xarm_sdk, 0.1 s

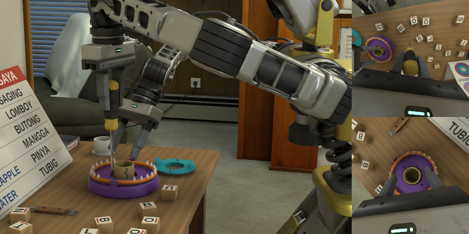R 476 -21 95, 37 36 -85, 69 -72 0, 72. L 483 183 260, -3 2 -100, 56 83 0, 31. Base. Camera 366 1322 522, -1 -97 -25, -100 1 1
right.set_servo_cartesian([475.8, -21.4, 94.6, -180.0, -31.3, 43.9])
right.set_gripper_position(556)
left.set_servo_cartesian([482.7, 182.7, 259.7, -179.8, -2.1, 145.6])
left.set_gripper_position(243)
base.move(0.0, 0.0, 0.0)

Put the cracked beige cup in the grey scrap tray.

right.set_servo_cartesian([475.8, -21.5, 86.6, -180.0, -31.3, 44.0])
left.set_servo_cartesian([482.7, 182.7, 260.0, -179.8, -2.1, 145.7])
left.set_gripper_position(168)
